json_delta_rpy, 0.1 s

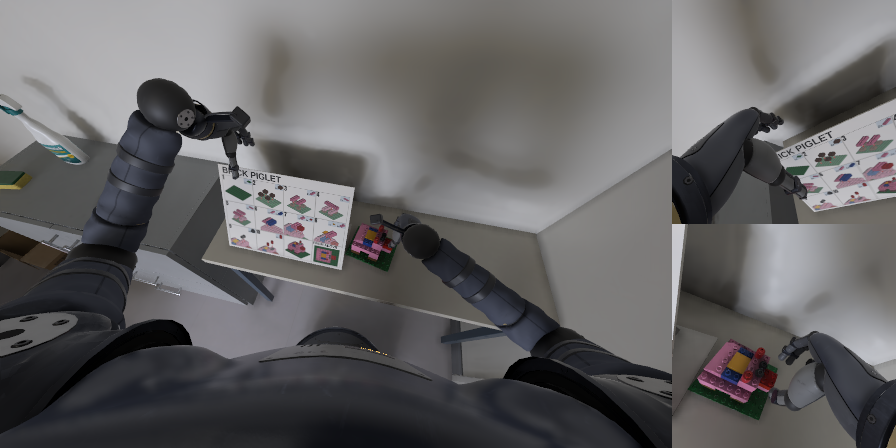R 459 -144 898, 5 15 -99, 94 -34 0, 46, tips 15 16 124, 23 77 125, 6 78 125, -10 40 66, -21 39 60. L 535 282 1110, 0 0 -100, -100 0 0, 96, tips 15 12 123, 21 -106 124, 4 -106 125, -13 -107 122, -28 -104 102. Base. Camera 118 6 1508, 52 5 -85, 9 -100 0

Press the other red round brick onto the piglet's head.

{"right": {"position": {"x": 0.8, "y": 0.1, "z": -8.9}}}
